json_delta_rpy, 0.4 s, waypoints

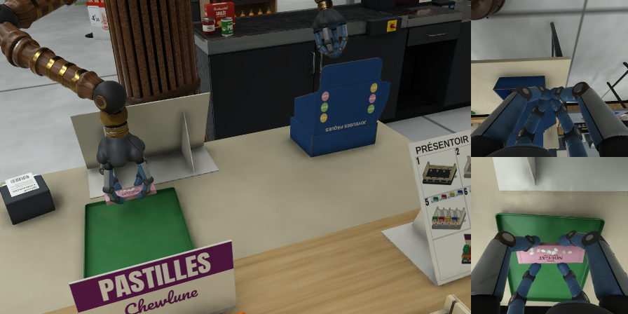R 526 -566 78, 0 0 -100, 93 36 0, 60, tips 0 -39 179, 40 -1 178, -2 40 178, -42 2 178. L 519 436 240, 41 -16 -90, -26 93 -28, 4, tips 0 14 174, 8 2 174, 1 -10 174, -7 2 173. Base. Camera 1477 -1027 735, -64 59 -49, 70 72 -5

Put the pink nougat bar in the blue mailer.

{"right": {"position": {"x": 8.5, "y": 16.7, "z": 13.1}, "grip": 0.23, "thumb": {"thumb_x": 0.0, "thumb_y": 9.0, "thumb_z": -3.3}, "index": {"index_x": -11.0, "index_y": 9.0, "index_z": -4.0}, "middle": {"middle_x": 9.0, "middle_y": -10.0, "middle_z": -4.0}, "ring": {"ring_x": 12.1, "ring_y": -8.8, "ring_z": -4.8}}, "left": {"position": {"x": -0.1, "y": -0.3, "z": 0.1}, "grip": 0.00, "thumb": {"thumb_x": 0.0, "thumb_y": -4.6, "thumb_z": -3.1}, "index": {"index_x": -10.3, "index_y": -1.8, "index_z": -6.1}, "middle": {"middle_x": 0.0, "middle_y": 10.2, "middle_z": -6.3}, "ring": {"ring_x": 8.2, "ring_y": 0.4, "ring_z": -6.2}}}
